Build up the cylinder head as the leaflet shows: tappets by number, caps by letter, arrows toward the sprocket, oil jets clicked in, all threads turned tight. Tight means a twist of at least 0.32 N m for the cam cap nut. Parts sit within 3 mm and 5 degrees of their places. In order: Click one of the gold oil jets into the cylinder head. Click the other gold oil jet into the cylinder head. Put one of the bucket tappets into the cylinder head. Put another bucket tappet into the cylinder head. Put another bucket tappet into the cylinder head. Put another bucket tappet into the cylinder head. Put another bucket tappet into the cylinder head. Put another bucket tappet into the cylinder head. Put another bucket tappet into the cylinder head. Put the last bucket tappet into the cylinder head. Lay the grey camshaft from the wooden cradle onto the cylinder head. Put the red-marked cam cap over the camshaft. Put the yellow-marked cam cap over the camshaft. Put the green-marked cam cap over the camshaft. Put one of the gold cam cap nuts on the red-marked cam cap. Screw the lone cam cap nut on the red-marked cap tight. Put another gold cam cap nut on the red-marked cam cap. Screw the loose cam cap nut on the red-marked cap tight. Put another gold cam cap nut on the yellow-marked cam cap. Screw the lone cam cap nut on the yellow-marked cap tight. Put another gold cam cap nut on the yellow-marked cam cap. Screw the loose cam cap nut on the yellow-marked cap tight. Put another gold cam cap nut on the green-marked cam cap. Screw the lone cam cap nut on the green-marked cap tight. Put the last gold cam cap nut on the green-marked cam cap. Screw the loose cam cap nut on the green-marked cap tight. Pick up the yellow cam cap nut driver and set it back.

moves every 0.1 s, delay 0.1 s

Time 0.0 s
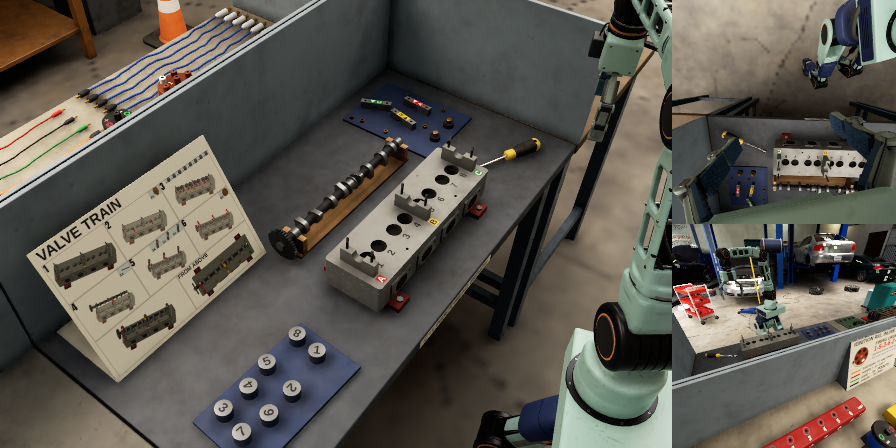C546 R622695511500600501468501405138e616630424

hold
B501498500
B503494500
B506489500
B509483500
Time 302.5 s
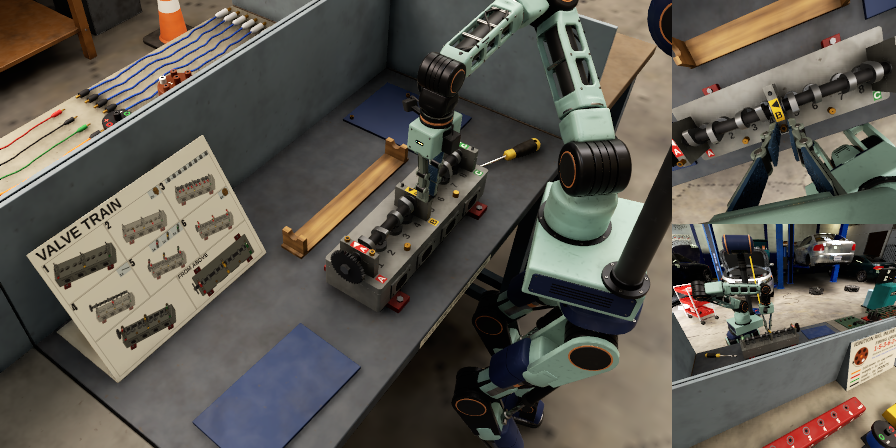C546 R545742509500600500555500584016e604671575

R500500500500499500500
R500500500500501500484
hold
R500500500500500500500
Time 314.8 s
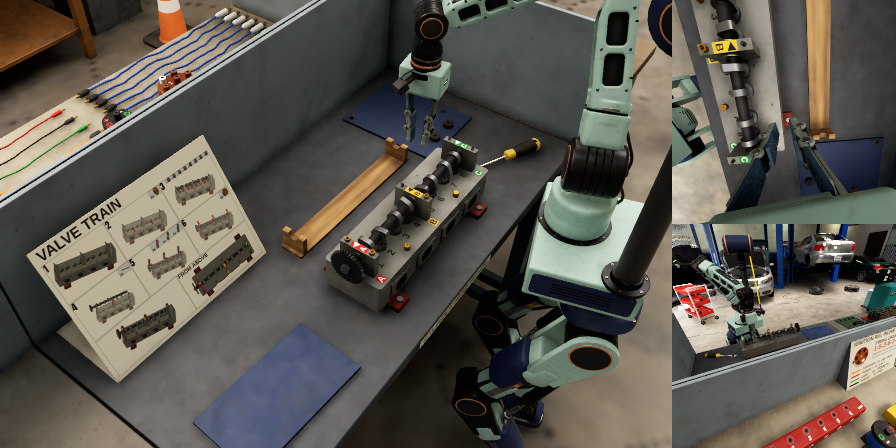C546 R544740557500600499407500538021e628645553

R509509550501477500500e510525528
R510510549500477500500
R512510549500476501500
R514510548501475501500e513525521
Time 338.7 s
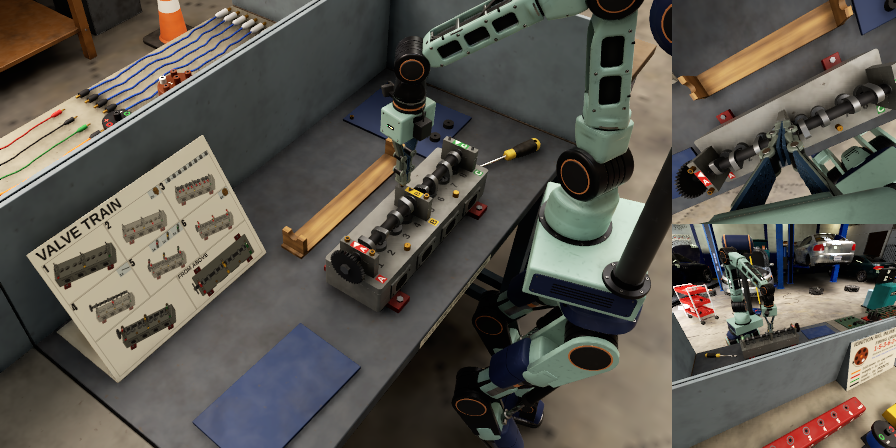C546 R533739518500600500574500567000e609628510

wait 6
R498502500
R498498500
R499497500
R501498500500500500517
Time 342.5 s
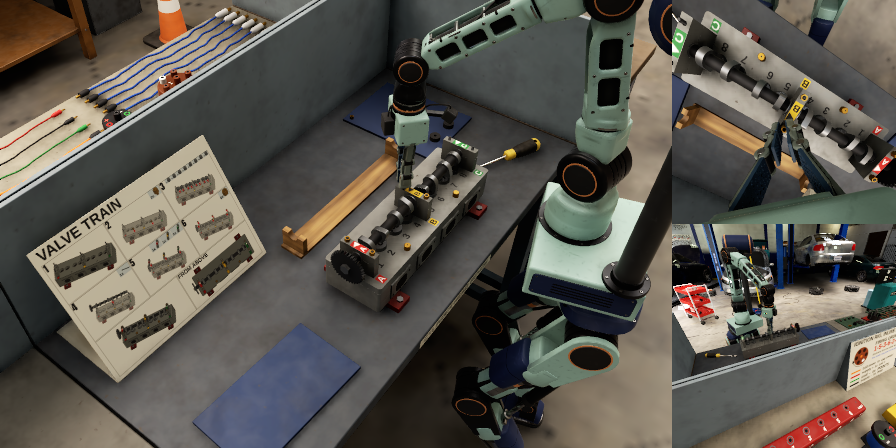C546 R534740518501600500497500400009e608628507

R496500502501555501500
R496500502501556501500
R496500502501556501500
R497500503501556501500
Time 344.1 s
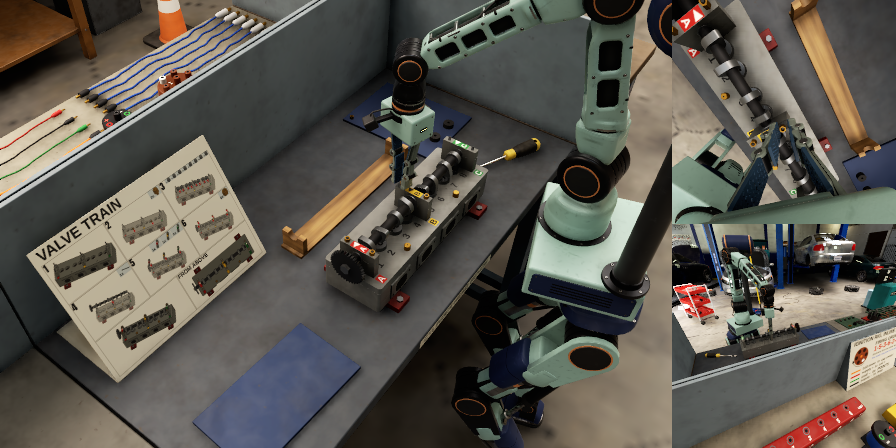C546 R532740518500600499417500556016e608628506

R500500501500445500500
R500500500500445500500
R500500500500446500500
R500500500499445500500
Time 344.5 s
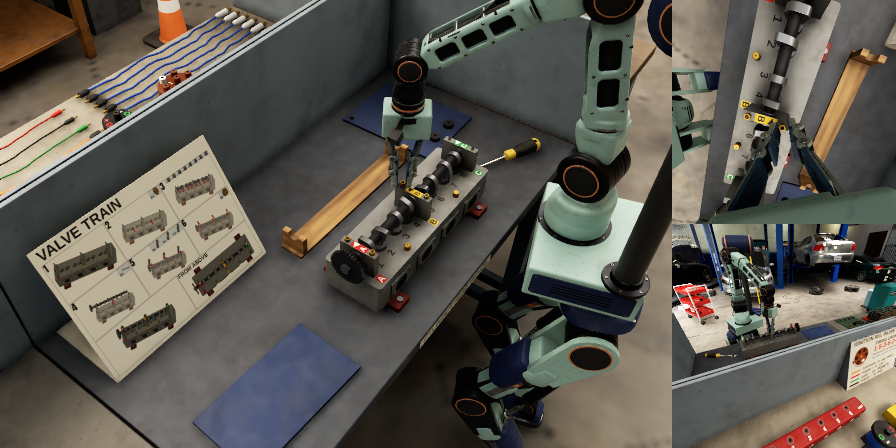C546 R532740518500600500401500486016e608628507

R500500500499445500500
R500500500499446501500
R500500500500445501500
R500500500500445500500
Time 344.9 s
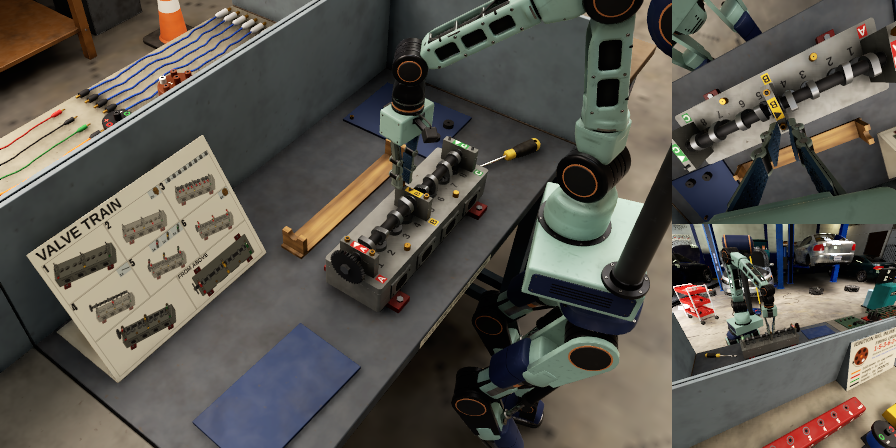C546 R532740518500600500443500418016e609628507

R500500500500444500500
R500500500499446500500
R500500500499446500500
R500500500500445501500
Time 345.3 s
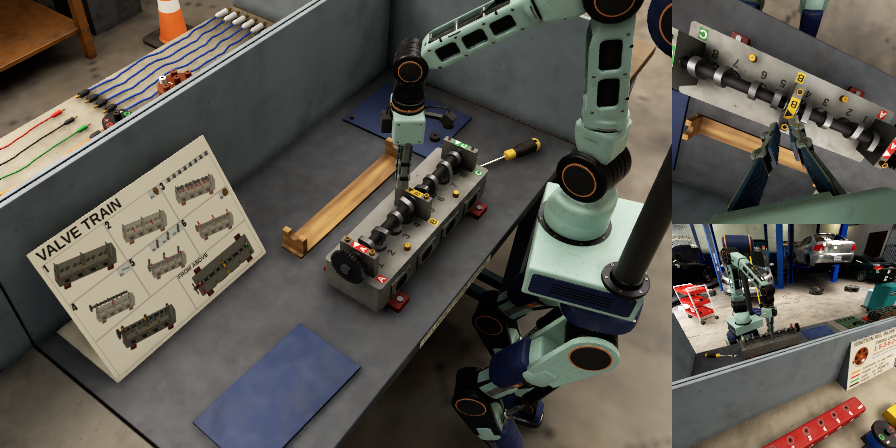C546 R532740518500600500524500403016e608629508

R500500500500446501500e502500504
R500500500500446500500
R500500501500446500500
R500500500499445500500
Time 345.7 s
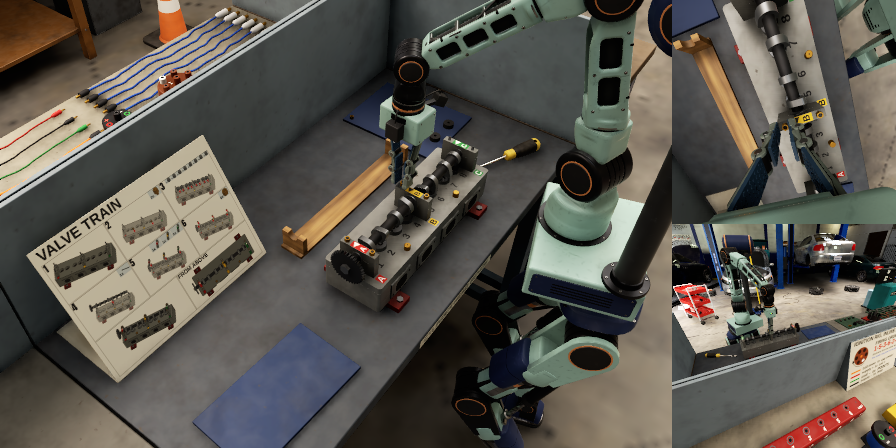C546 R532740518500600500588500453017e609629509

R500500500499445500500
R500500500500446501500
R500500500500445501500
R500500500500445501500
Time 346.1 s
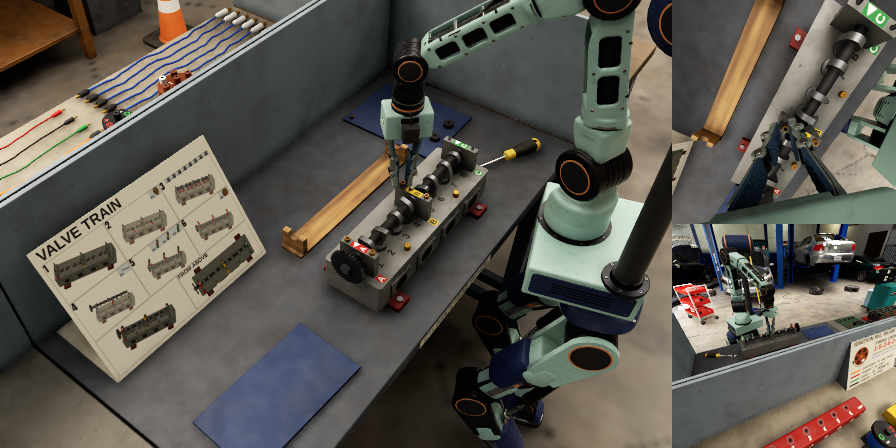C546 R532740518500600500594500534016e609629510

R500500500499449500484
R500502500500469500500
R500504500500489500500
R500503500500498500500
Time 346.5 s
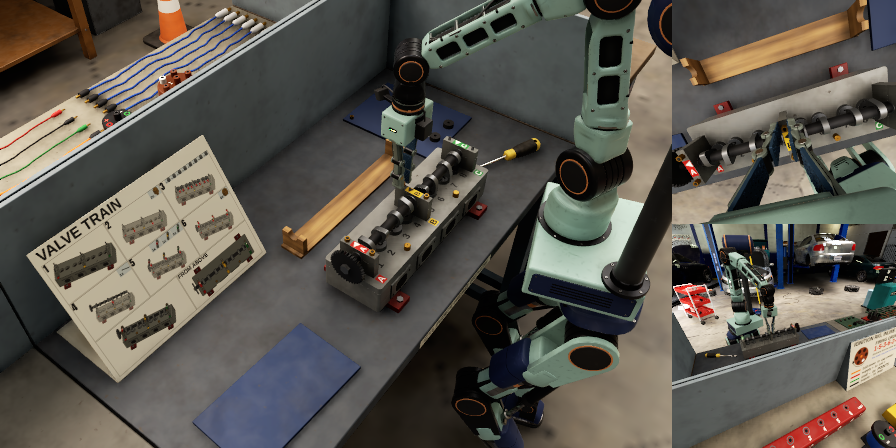C546 R533741518500600500559500581011e609629511

hold
hold
hold
hold
R500502500500524500500
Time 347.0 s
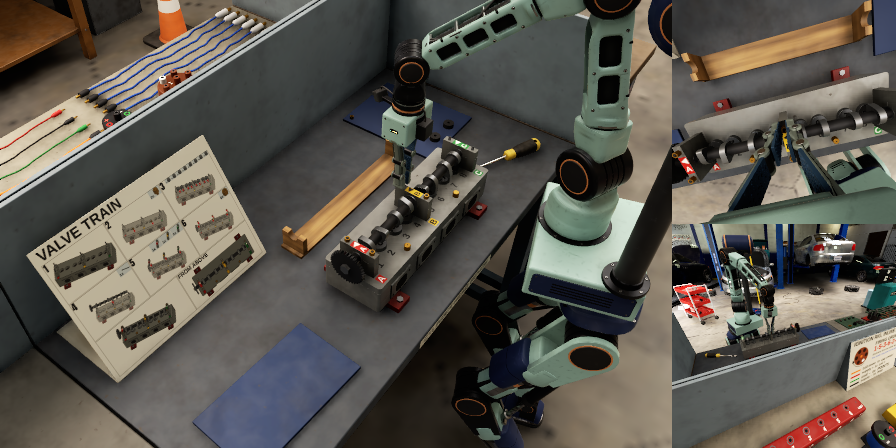C546 R532741518500600500558500581009e609629511

R500502500500547500500
R500502499500555500500
R499502499500556499500
R499502499500555499500
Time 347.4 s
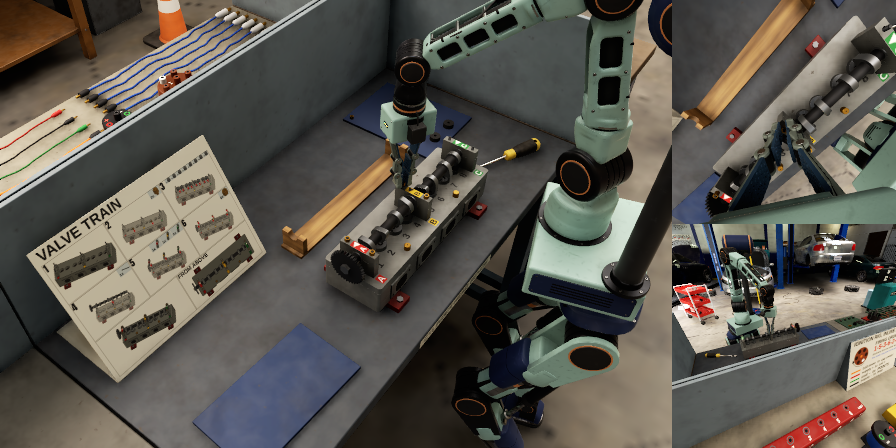C546 R533741519500600500598500518009e609629509

R498502499500555500500
R498502499501557500500
R497502499501556500500
R497502499500557500500
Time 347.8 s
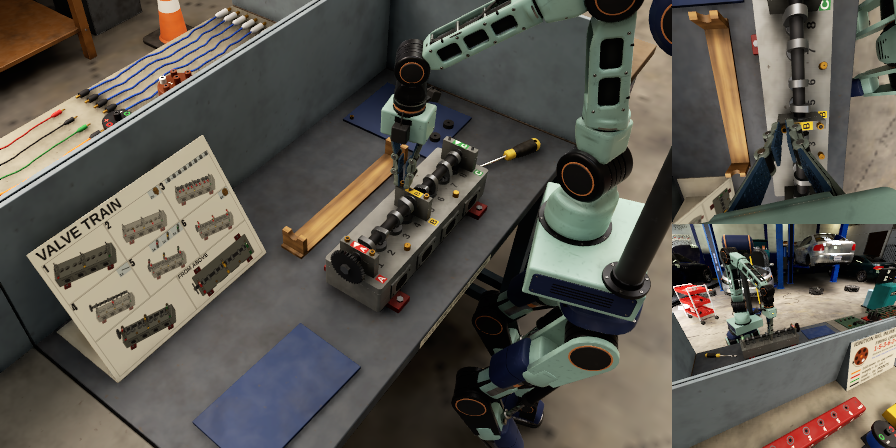C546 R533741518501600501580500440009e609629508

R497502499500556500500
R496502500500555500500
R496502500501556501500
R496502501501557501500
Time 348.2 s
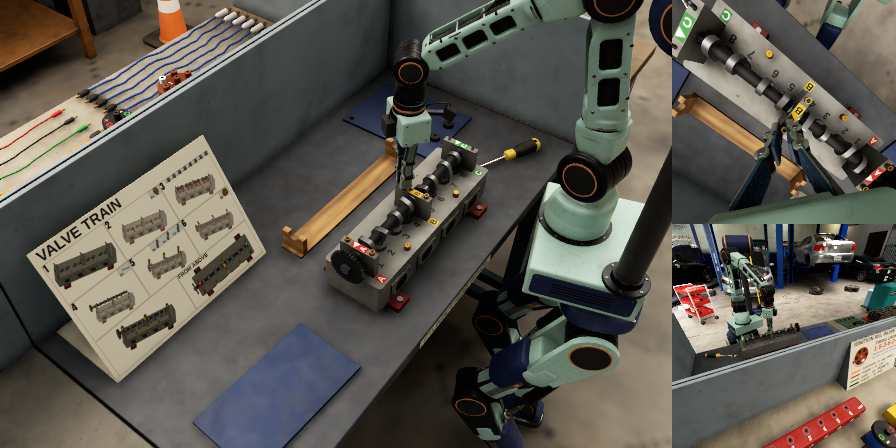C546 R534741518501600500509500400009e608629507

R496502501501557501500
R496502502501556501500
R496502502501556500500
R496502502501556500500
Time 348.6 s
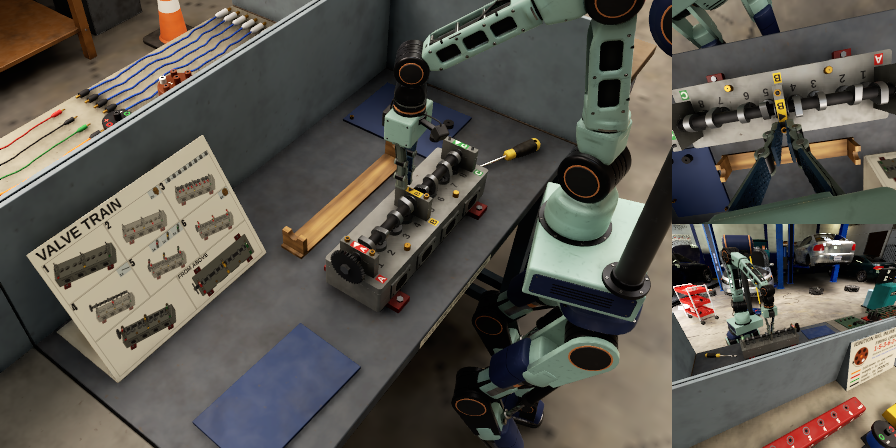C546 R533741518501600500432501427009e608629507

R497502503501556501500
R497502503501556501500
R497502503501557500500
R498502503501557500500
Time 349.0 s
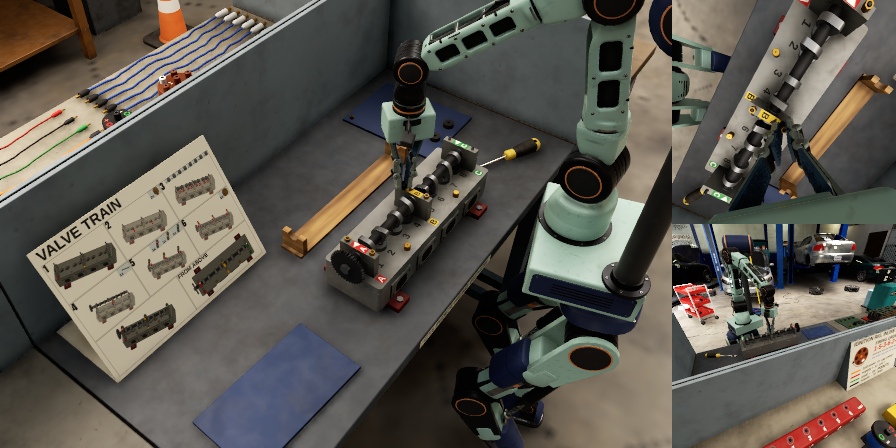C546 R533741517501600499400501502009e608628506

R498502503502556500500
R499502503502556500500
R499502503501557500500
R499502503501557500500e500500503
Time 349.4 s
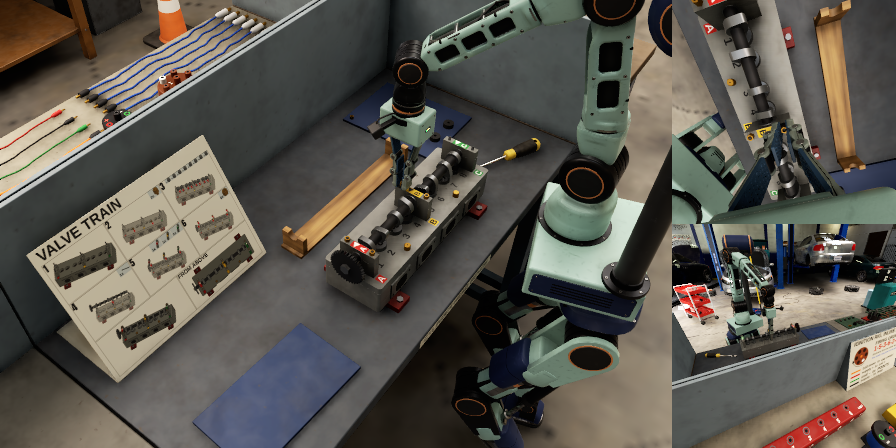C546 R533741518500600499435500576009e608628505

R500502503501550499510
R500502502500521500507
R500501501500488500500
R500500500500464500500
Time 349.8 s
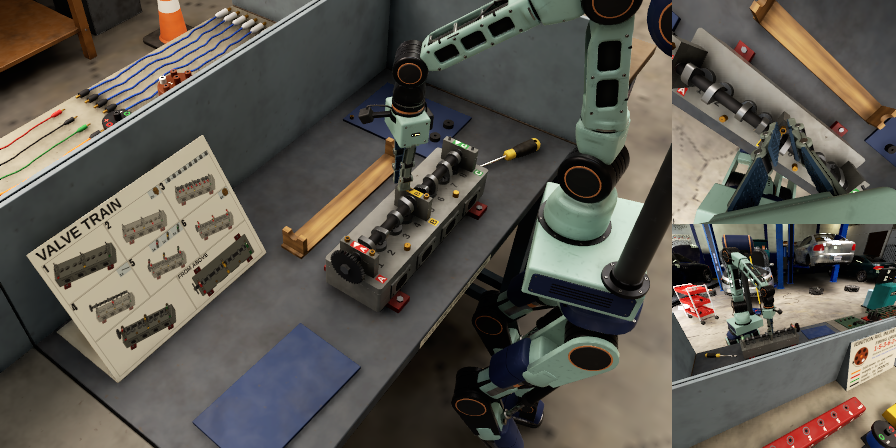C546 R533742518500600500461500592016e608628506

R500500500500451500500
R500500500500446501500
R500500500499445501500
R500500500499445500500
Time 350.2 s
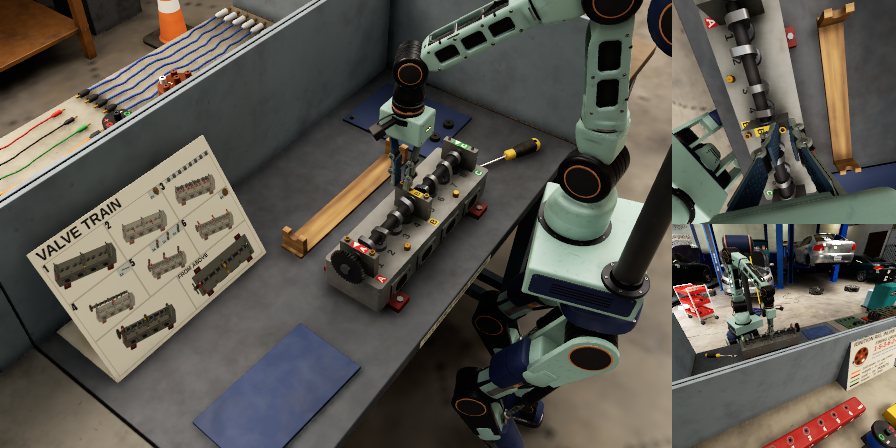C546 R533742518500600500407500538016e608628506

R500500500500445500500
R500500500500445501500
R500500500499446500500
R500500500499446500500
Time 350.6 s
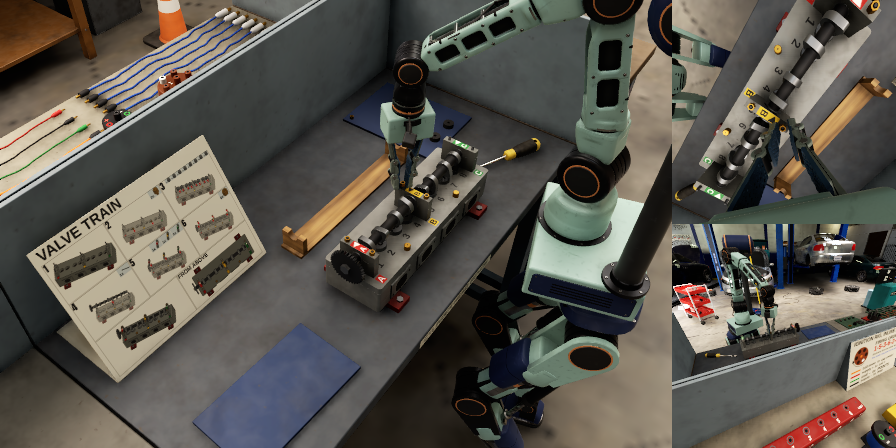C546 R533741518500600500410500457016e608629507

R500500500500445500500
R501500500500445501500
R500500500499445500500
R500500500499445500500
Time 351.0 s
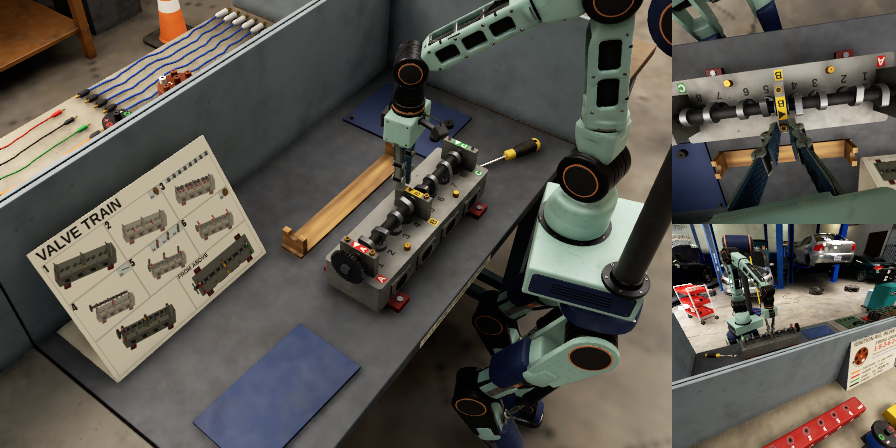C546 R533741518500600500473500404016e608629507

R500500500500446500500
R500500500500445501500
R500500500499446501500e501500505
R500500500499445500500
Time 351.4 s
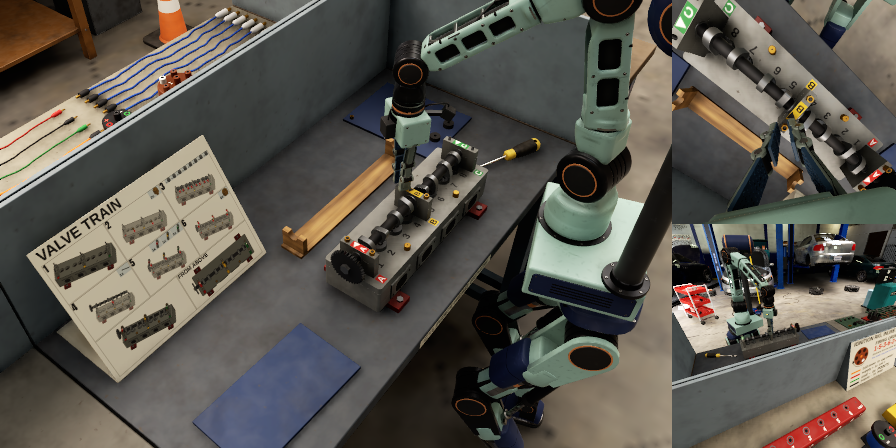C546 R532741518500600500552500415016e608628508

R500500501500445500500
R500500500500445501500
R500500500500445501500
R500500500500445500500
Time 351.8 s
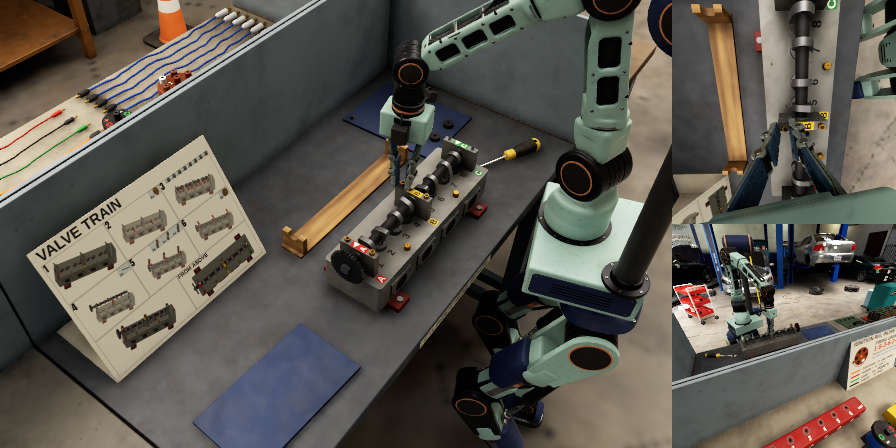C546 R533741518500600500598500482016e609628509

R500500500500445500500
R500500500499445500500
R500500500499448500500
R500500500500468501500
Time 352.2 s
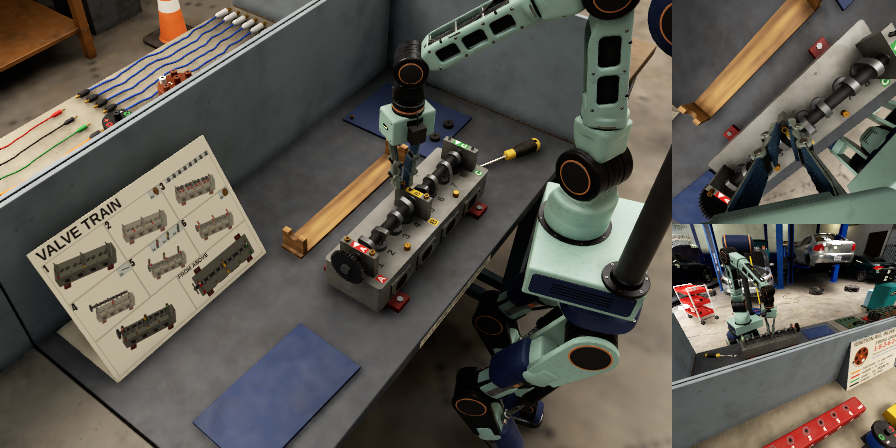C546 R532742518500600500576500564016e608629511

R500500500
R500500500500499500500
R500500500500500500484
R500500500
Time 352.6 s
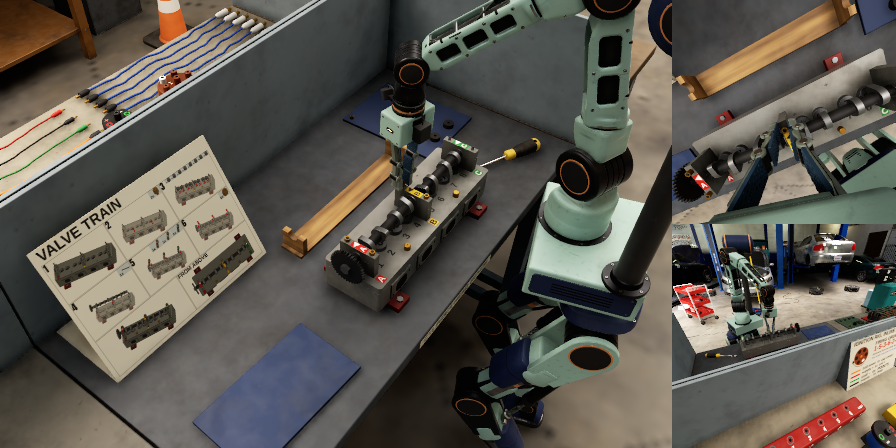C546 R532742518500600500574500567015e609629510

hold
hold
R499501500
hold
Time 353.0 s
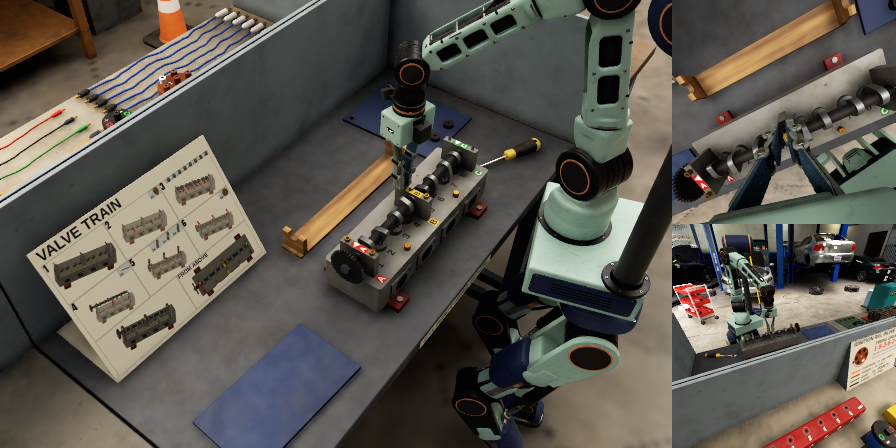C546 R533742518500600500574500567009e609629510

hold
R499501500500523500500
R499501500500547500500
R499501500500554500500
R499501499500555499500
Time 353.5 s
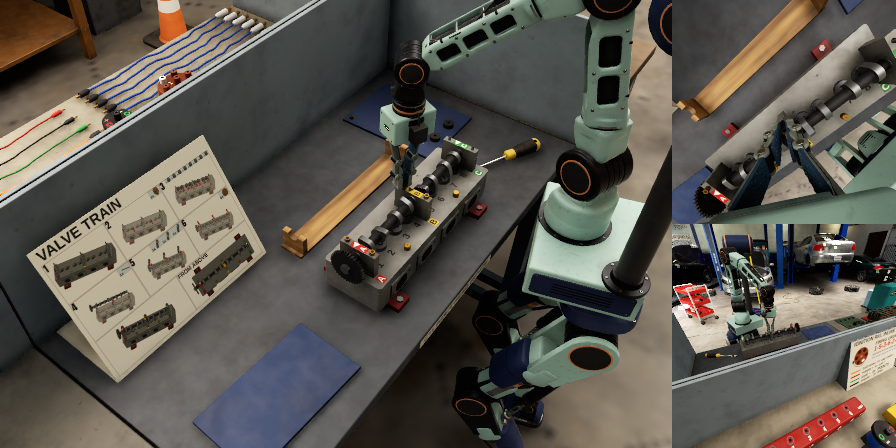C546 R533742518500600500596500528009e609628509

R498501499501556499500
R498501499501557500500
R498501499500555500500
R497500500500555500500
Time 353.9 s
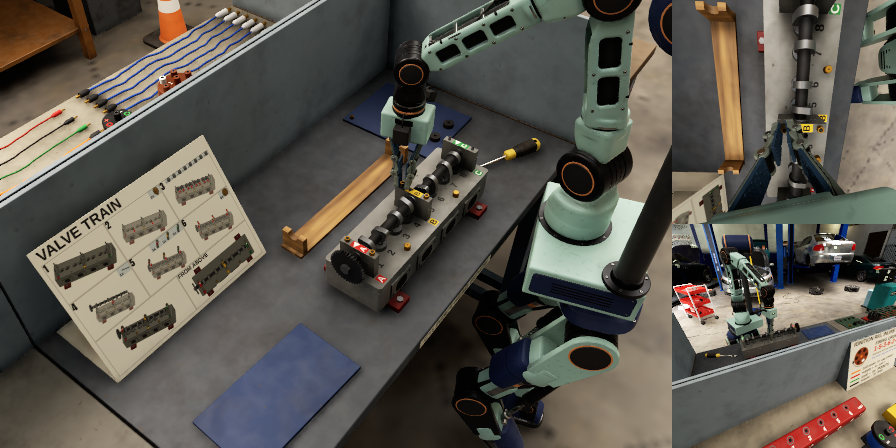C546 R533742518500600501585500448009e608628508

R497500500500556500500
R497500500501556501500
R496500500501556501500
R496500501501556500500
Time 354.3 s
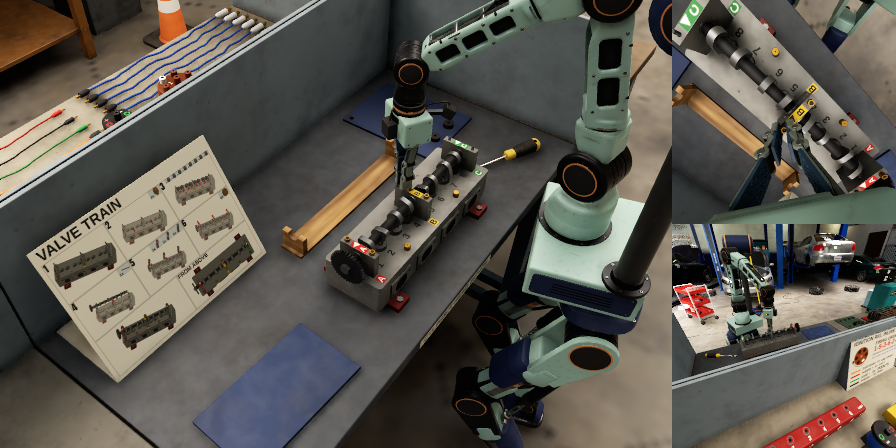C546 R533742518501600500519500402009e608628507

R496500501500555500500
R496500501501556501500
R497500502501556501500
R497500502501556501500
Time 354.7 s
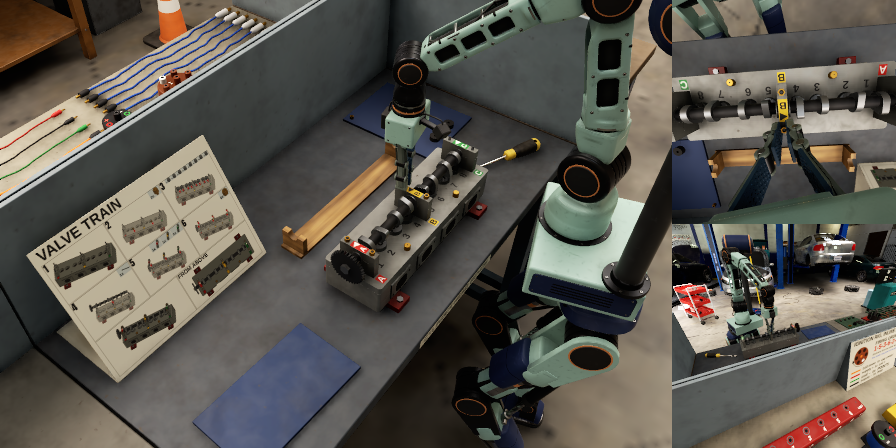C546 R533742518501600499432500427009e608628507

R497500502501556500500
R497500503501555500500
R497500503501555500500
R498500503502555500500e501500502
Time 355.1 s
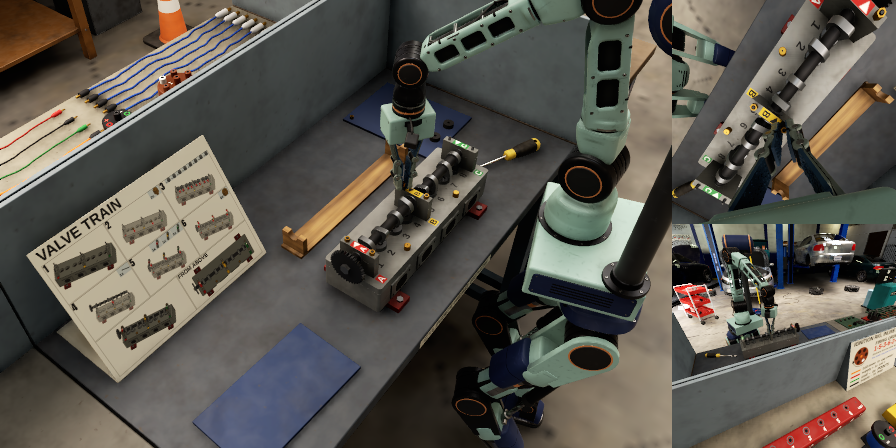C546 R533742517501600499400501502009e607628506

R498500503502556500500
R499500503501555500500
R499500503501556500500
R499500503501551500510
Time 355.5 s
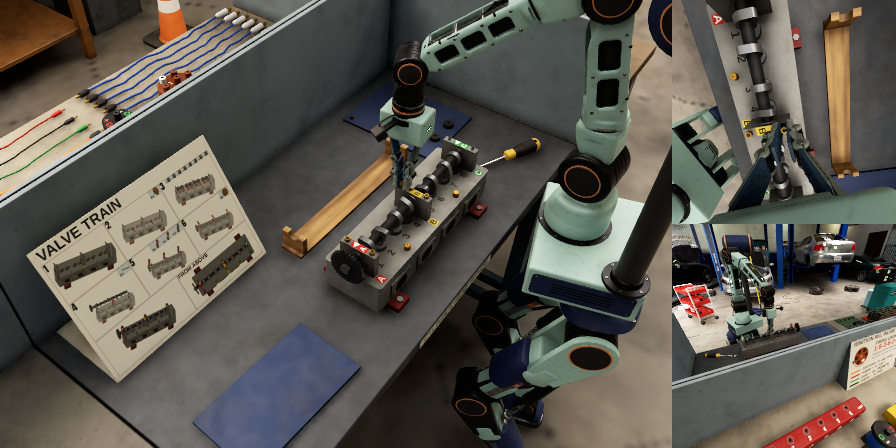C546 R533742518500600499427501568009e608628506

R499500502501522500507
R500500502501488500500
R500500500500464500500
R500500500500451500500
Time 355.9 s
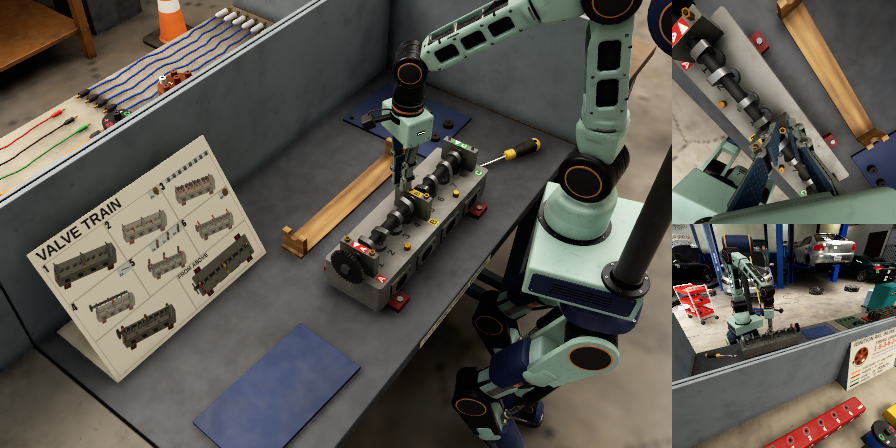C546 R532742518500600500430500572016e608628506

R500500500500446500500
R500500500500445500500
R500500501499444501500
R500500500499445500500
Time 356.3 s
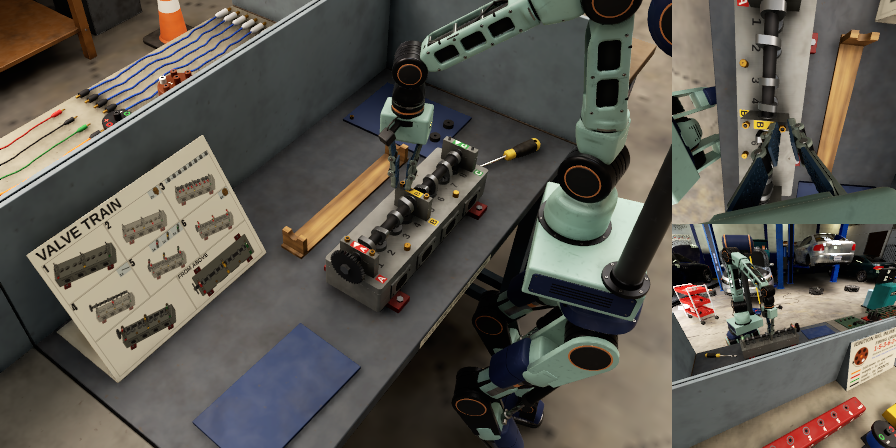C546 R532742518500600500400500508016e608628507

R500500500500445500500
R500500500499445500500
R501500500499445500500
R500500500499446501500
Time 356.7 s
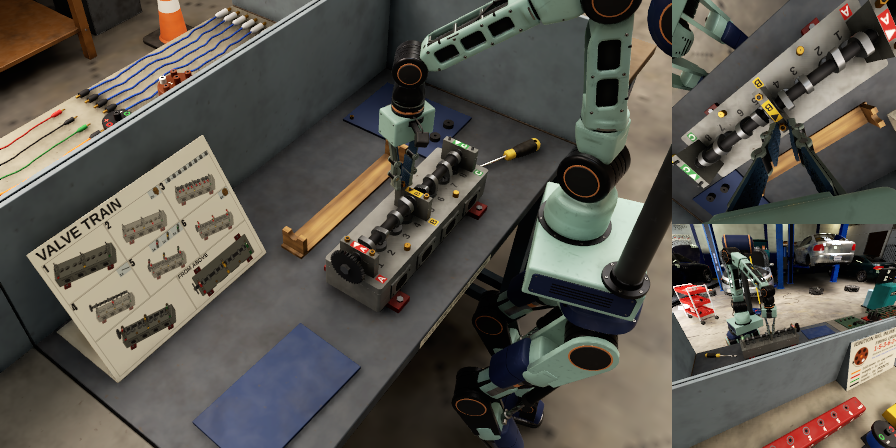C546 R532742518500600500428500430016e608628507

R500500500500446501500
R500500500500446500500
R500500499500444500500
R500501500499446500500e501501505
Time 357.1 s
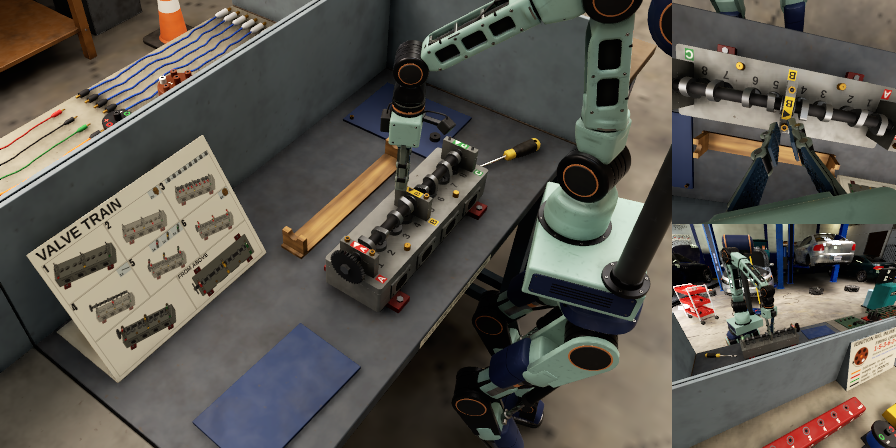C546 R532742518500600500503500400016e608628507

R500500500499445500500
R500500501500446501500
R500500500500446501500
R500500500500445500500
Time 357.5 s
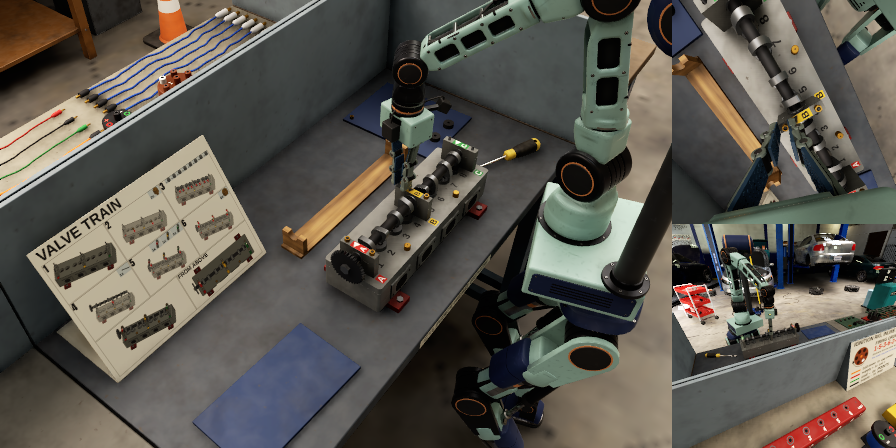C546 R532742518500600500576500435016e608629509

R500500500500445500500
R500500500499444500500
R500500500499445500500
R500500500500445501500
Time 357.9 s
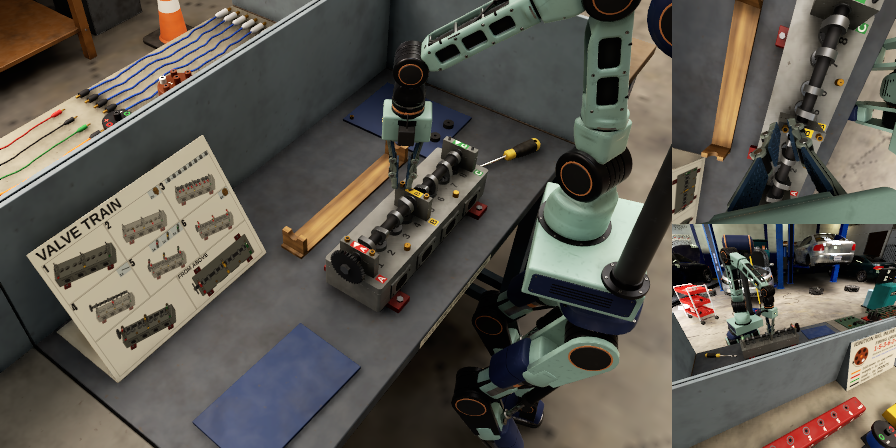C546 R533742518500600500599500514016e608629510

R500500500500446501500e502500504
R500499500500449500500
R500500501500468500500
R500500499499489500500
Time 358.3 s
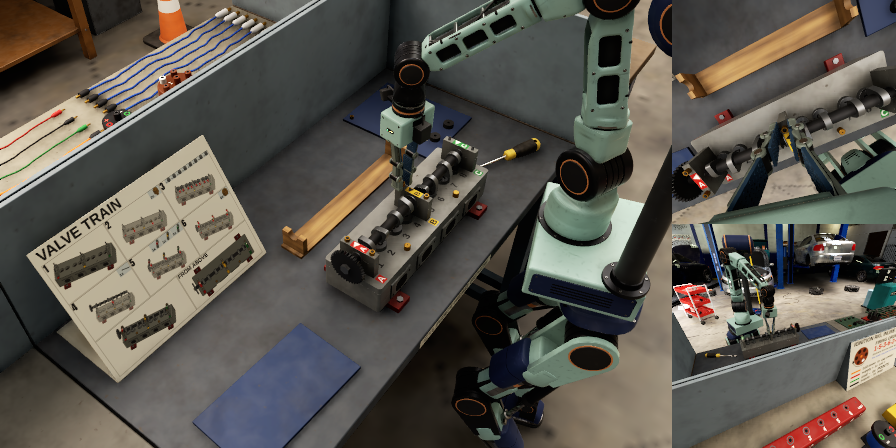C546 R532742518500600501562500579016e609629511

R500500499
R500500500500500500484
hold
hold
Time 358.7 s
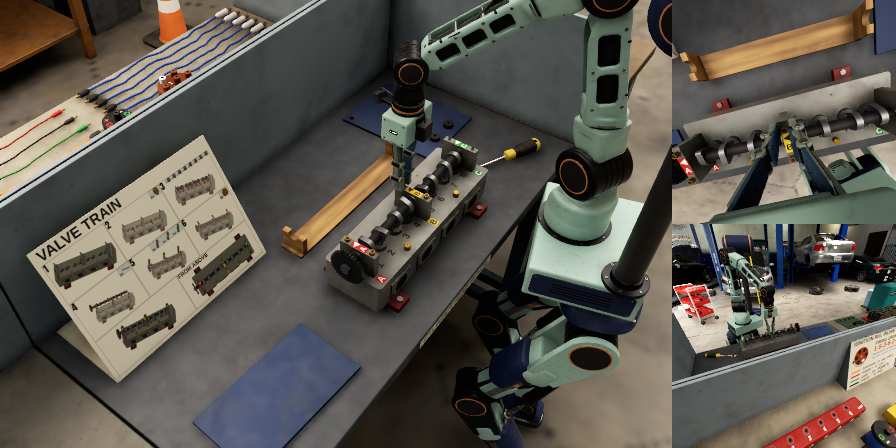C546 R533742518500600500558500581013e609629511

R500501500
hold
hold
hold
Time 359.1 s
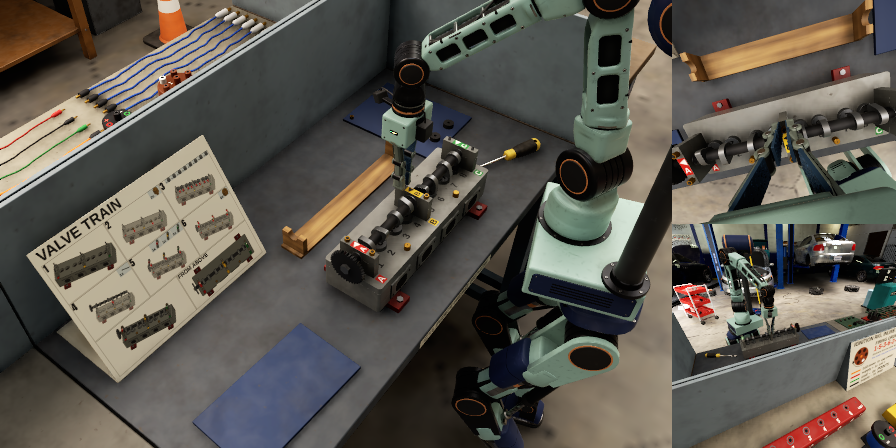C546 R533742518500600500558500581009e609629511

hold
R500501500500524500500
R500501500500547500500
R499501500501554500500
R499501499501555499500
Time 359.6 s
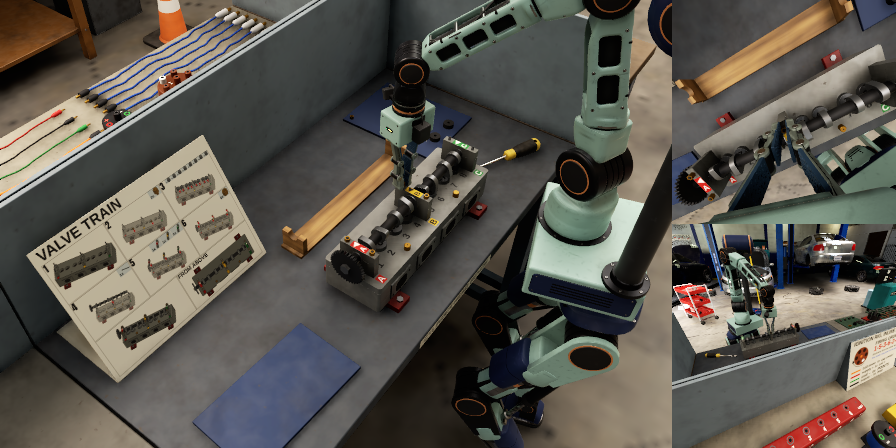C546 R533742518500600500588500547009e609629510

R499501499500555500500
R499501499500556500500
R498501499500556500500
R498501499500556500500
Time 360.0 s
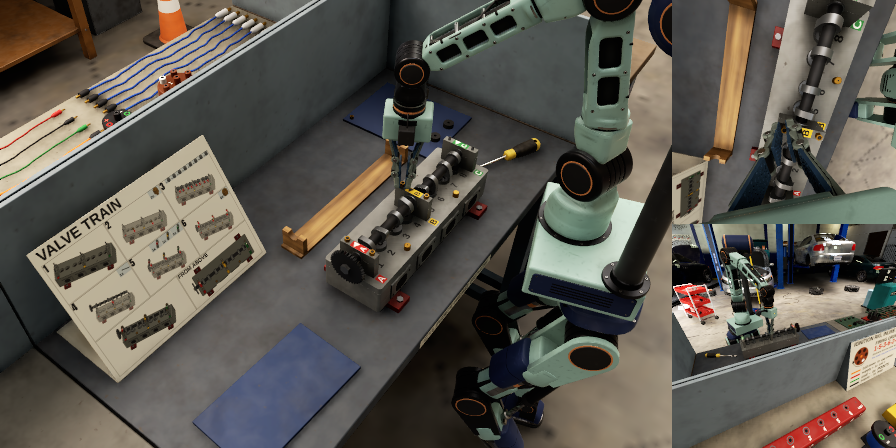C546 R533742518500600500594500467009e608629509

R497501499501555500500
R497500500501555500500
R497500500500555500500
R496500500500556501500
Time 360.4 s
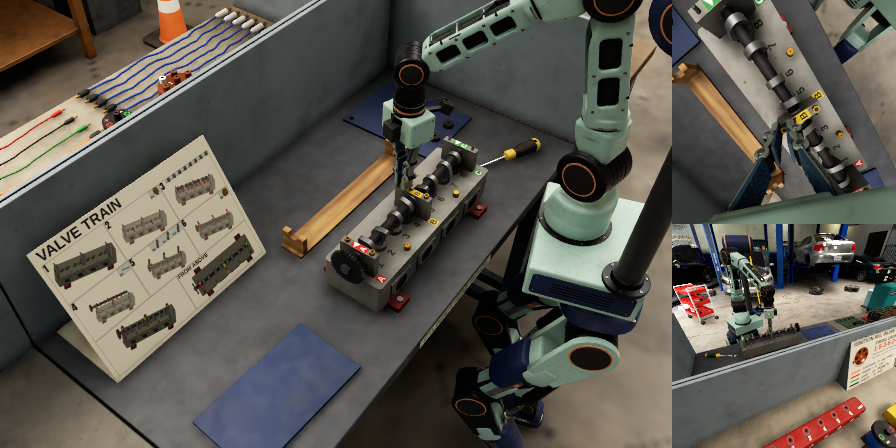C546 R533742518501600500529500404009e608629508

R496500501501556501500
R496500501501556500500
R496500501501556500500
R496500502501555501500
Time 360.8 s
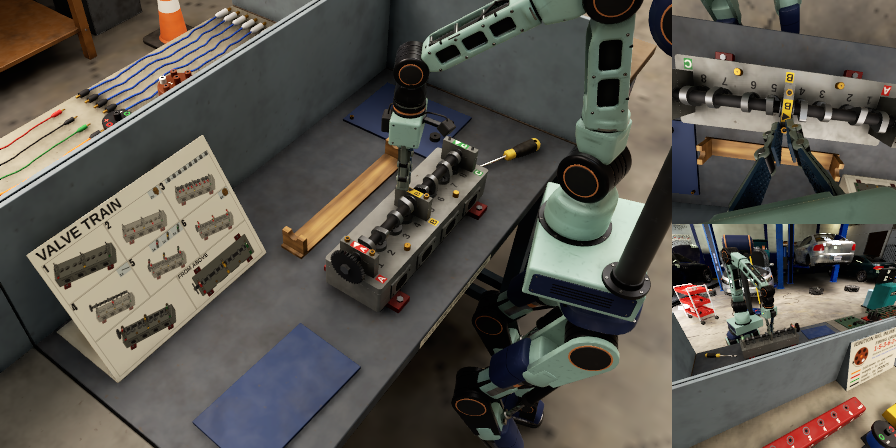C546 R533742518501600500457500410009e608629507

R497500502501556501500
R497500503501555501500
R497500503502556500500
R497500503502556500500
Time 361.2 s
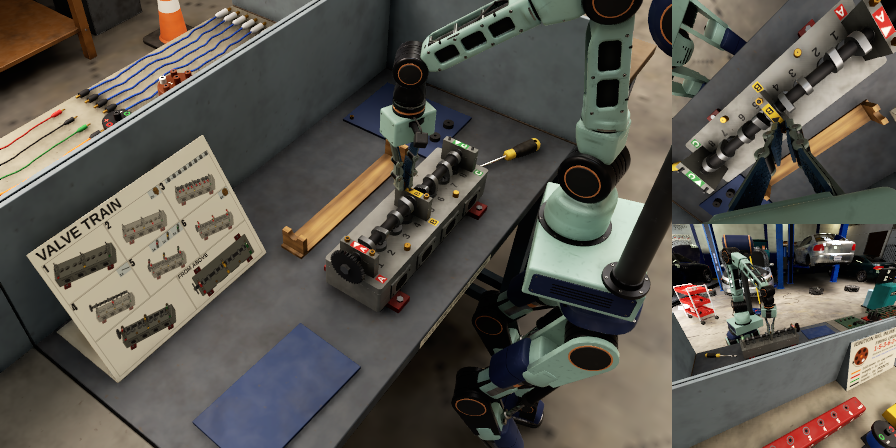C546 R533742517501600499404500471009e607629506

R498500503501556500500
R498500503501556500500
R499500503502556500500
R499500503502556500500
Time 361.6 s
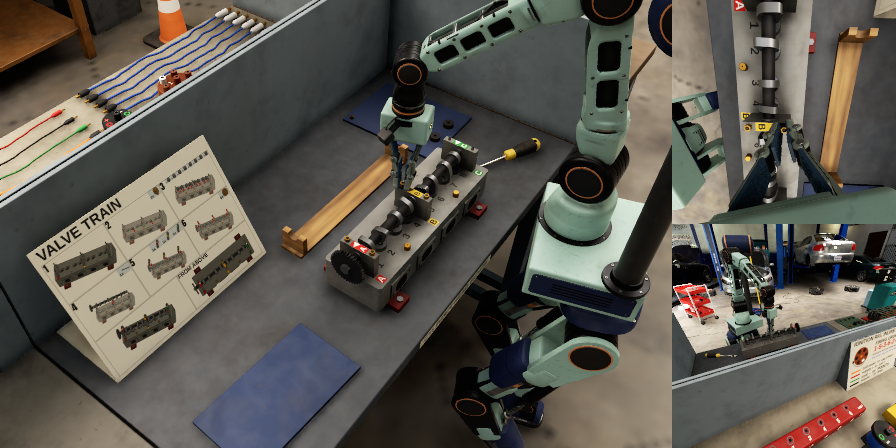C546 R533742518500600499414501552009e608629506

R499500503501556500500
R500500503501549500510
R500500502501521500507
R500500502501488500500
